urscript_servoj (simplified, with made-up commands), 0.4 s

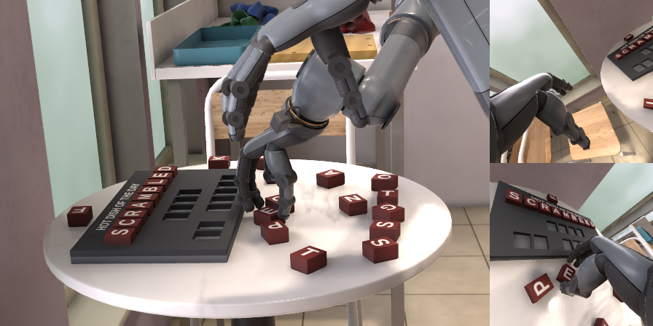R joints 22 60 -63 125 11 -94 116, 457 -236 31, 0 -1 -100, 69 -72 1, 43, tips 17 18 124, 26 77 125, 6 77 125, -13 40 66. L joints 9 -2 -33 139 -19 -115 23, 426 100 236, 0 0 -100, -100 0 0, 96, tips 17 13 122, 29 -106 123, 6 -107 125, -18 -107 121. Torso joints 604. Base. Camera 468 873 419, 2 -96 -28, -100 0 -6
right: servoj([0.3865, 1.0528, -1.1015, 2.1843, 0.1952, -1.6472, 2.0290])
right: rq_move(141)
right: set_thumb([0.017, 0.018, 0.124])
right: set_index([0.026, 0.077, 0.125])
right: set_middle([0.006, 0.077, 0.125])
right: set_ring([-0.013, 0.040, 0.066])
left: servoj([0.1631, -0.0306, -0.5747, 2.4227, -0.3374, -2.0072, 0.4058])
left: rq_move(0)
left: set_thumb([0.017, 0.013, 0.122])
left: set_index([0.029, -0.106, 0.123])
left: set_middle([0.006, -0.107, 0.125])
left: set_ring([-0.018, -0.107, 0.121])
set_torso([0.604])
set_base([0.000, 0.000, 0.0000])

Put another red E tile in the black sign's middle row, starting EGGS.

right: servoj([0.3821, 1.0433, -1.1106, 2.1653, 0.1824, -1.6349, 2.0327])
right: rq_move(177)
right: set_thumb([0.017, 0.024, 0.124])
right: set_index([0.025, 0.068, 0.125])
right: set_middle([0.006, 0.070, 0.125])
set_base([0.000, 0.000, 0.0001])
